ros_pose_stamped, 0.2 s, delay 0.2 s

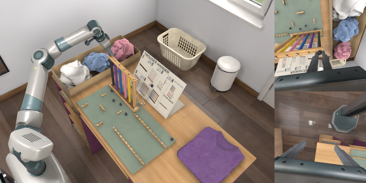R 332 -505 312, 0 0 -100, 0 100 0, 128. L 750 505 350, 34 0 -94, 0 100 0, 17. Base. Camera 143 -552 1442, 39 49 -78, 79 -62 0
right_pose: {position: {x: 0.3325, y: -0.5048, z: 0.3124}, orientation: {x: 0.000, y: -1.000, z: -0.001, w: 0.001}}
right_gripper: {position: 0.1280}
left_pose: {position: {x: 0.7496, y: 0.5050, z: 0.3497}, orientation: {x: 0.000, y: 0.985, z: -0.002, w: 0.172}}
left_gripper: {position: 0.0168}
base: {forward: 0.0000, left: 0.0000, turn_left: 0.000}

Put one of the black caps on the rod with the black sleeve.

right_pose: {position: {x: 0.3318, y: -0.5049, z: 0.3124}, orientation: {x: 0.000, y: -1.000, z: -0.001, w: 0.001}}
left_pose: {position: {x: 0.7493, y: 0.5049, z: 0.3516}, orientation: {x: 0.000, y: 0.985, z: -0.001, w: 0.172}}
left_gripper: {position: 0.0000}
base: {forward: 0.0001, left: 0.0000, turn_left: 0.000}
